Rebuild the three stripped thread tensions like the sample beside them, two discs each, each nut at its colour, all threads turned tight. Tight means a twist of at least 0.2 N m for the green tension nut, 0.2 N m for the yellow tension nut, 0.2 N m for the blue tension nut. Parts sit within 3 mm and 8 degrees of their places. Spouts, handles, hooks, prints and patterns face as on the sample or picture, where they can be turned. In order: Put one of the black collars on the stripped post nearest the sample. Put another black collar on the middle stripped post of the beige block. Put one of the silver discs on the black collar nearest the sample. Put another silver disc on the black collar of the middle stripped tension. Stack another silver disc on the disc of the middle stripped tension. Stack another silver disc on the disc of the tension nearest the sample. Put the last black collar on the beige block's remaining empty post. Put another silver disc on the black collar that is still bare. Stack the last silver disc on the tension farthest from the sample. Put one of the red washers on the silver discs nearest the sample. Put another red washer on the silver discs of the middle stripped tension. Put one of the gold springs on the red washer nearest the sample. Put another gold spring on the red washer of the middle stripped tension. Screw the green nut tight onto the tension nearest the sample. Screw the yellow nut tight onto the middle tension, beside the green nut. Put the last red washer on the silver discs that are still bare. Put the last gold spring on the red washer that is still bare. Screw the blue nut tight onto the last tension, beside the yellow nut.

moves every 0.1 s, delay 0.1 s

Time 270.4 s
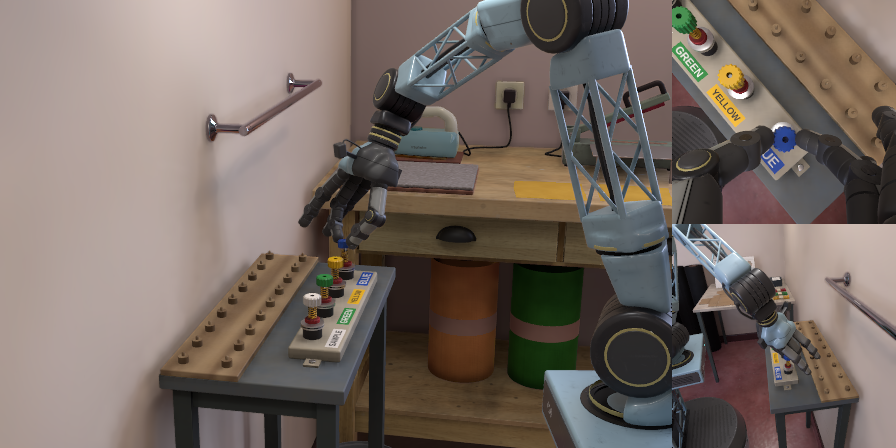C516 R505628664463589474442499582022t500478675i530596676m500522677r470594677e584521590

R500503499500498499500t500499500
Rt500499500
R500502499500498499500t500498500m500500499
R498504500503499495500t500496500m500501500
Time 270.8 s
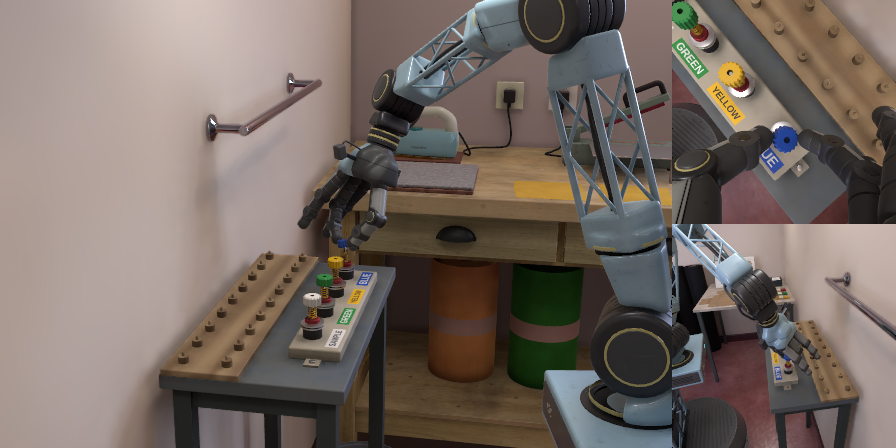C516 R505629664464590474441500581026t500476675i530596676m500525677r470594677e583521590

R494507501507499491500t500497500m500501500
R488504500509500488500
R483501499510499487500m500501500
R478499502511499487500m500499500
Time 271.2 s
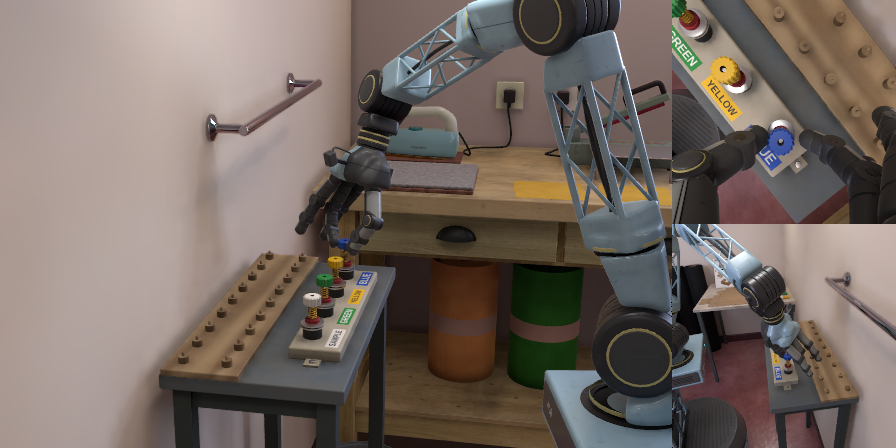C516 R502631664476595481440500580033t500470676i530596676m500526677r470594677e579522588

R477499507511499488500t500504499m500499500
R481499515510498488500t500506498
R488500521510497488500t500508498
R499500524507496491500t500510498
